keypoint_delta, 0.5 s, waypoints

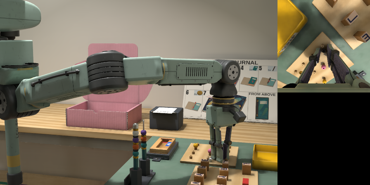R 244 343 1098, 0 100 0, -89 0 -46, 20. Camera 369, 0 14 99, 100 0 0

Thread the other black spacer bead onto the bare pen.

R500500500489500495511500506
